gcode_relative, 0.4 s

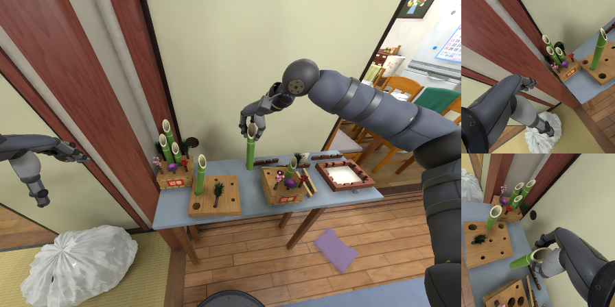R 559 -83 304, 4 -5 -100, 72 70 -1, 20, tips 14 29 124, 24 63 125, 6 63 125, -10 43 56, -22 42 50. L 377 360 331, 0 0 -100, -100 0 0, 96, tips 15 12 123, 21 -106 124, 4 -106 125, -13 -107 122, -28 -104 102. Camera 143 10 600, 74 -4 -67, -5 -100 1

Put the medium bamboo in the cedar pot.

T1 G91 G1 X-9.0 Y-101.5 Z-14.2 A2.4 B1.6 C9.5 S5.1
T2 G91 G1 X0.3 Y0.2 Z-0.1
